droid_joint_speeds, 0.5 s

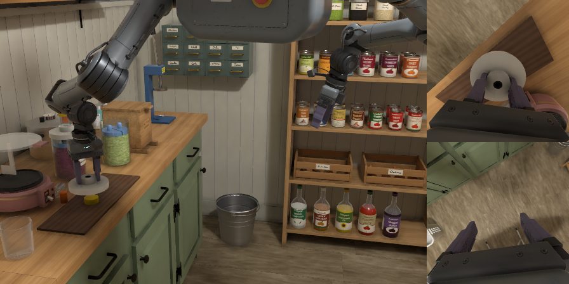R joints 65 24 -87 85 -66 -12 -125, 466 -30 242, -2 29 -96, 100 0 -2, 94. L joints -47 3 61 96 -69 -45 69, -42 530 109, 0 0 -100, -85 53 0, 46. Torso joints 772. Base. Camera -988 -455 657, 82 47 -31, 50 -87 -1

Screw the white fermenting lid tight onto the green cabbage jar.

[0.00, 0.00, 0.00, 0.00, 0.00, 0.00, 0.00, 0.00, -0.04, 0.76, -0.29, 0.01, -0.31, 0.23, 1.48, 0.62, -0.001, 0.000, 0.000, 0.000]
